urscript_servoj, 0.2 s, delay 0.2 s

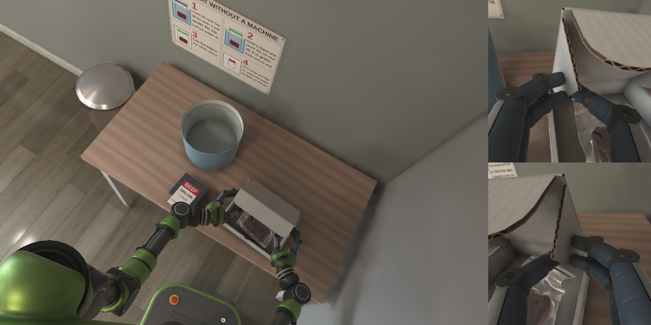R joints 18 -16 82 92 -60 -13, 510 -212 167, 97 4 -24, 5 -100 0, 0, tips 0 -10 144, 12 9 146, -12 5 144. L joints -8 -2 69 92 -59 -12, 560 10 166, 86 -46 -23, -47 -88 1, 1, tips 0 8 144, 12 -12 147, -12 -8 144. Torso joints 801. Base. Camera 129 -21 1481, 40 4 -92, 35 -93 11
servoj([0.3191, -0.2844, 1.4366, 1.6002, -1.0486, -0.2258]) # right
rq_move(254) # right
set_thumb([0.000, -0.010, 0.144]) # right
set_index([0.012, 0.009, 0.146]) # right
set_middle([-0.012, 0.005, 0.144]) # right
servoj([-0.1434, -0.0339, 1.1967, 1.6123, -1.0325, -0.2171]) # left
rq_move(253) # left
set_thumb([0.000, 0.008, 0.144]) # left
set_index([0.012, -0.012, 0.147]) # left
set_middle([-0.012, -0.008, 0.144]) # left
set_torso([0.801])
set_base([0.000, 0.000, 0.0000])

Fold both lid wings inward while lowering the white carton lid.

servoj([0.3610, -0.2459, 1.2347, 1.6770, -1.1514, -0.4550]) # right
rq_move(255) # right
set_thumb([0.000, -0.003, 0.140]) # right
set_index([0.012, -0.008, 0.139]) # right
set_middle([-0.012, 0.003, 0.143]) # right
servoj([-0.1203, 0.0128, 0.9741, 1.7078, -1.1240, -0.4659]) # left
rq_move(255) # left
set_thumb([0.000, 0.000, 0.140]) # left
set_index([0.012, 0.005, 0.140]) # left
set_middle([-0.012, -0.008, 0.143]) # left
set_base([0.000, 0.000, -0.0002])
